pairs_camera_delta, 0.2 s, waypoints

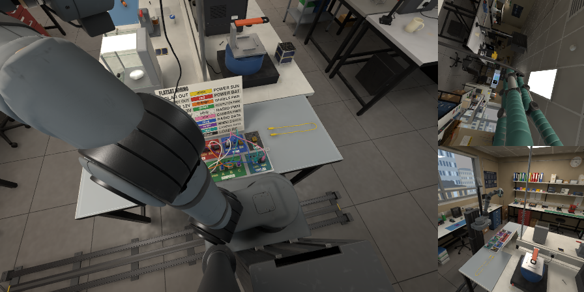R -47 -292 242, 73 -57 38, -57 -81 -13, 15. Base. Camera 1708, 0 -46 -89

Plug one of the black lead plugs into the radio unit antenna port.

position x=+0 y=+0 z=-1 rotation rx=+0.0 ry=-0.1 rz=+0.0 grip=-5 | base forward=+1 left=-9 turn_left=+0.0
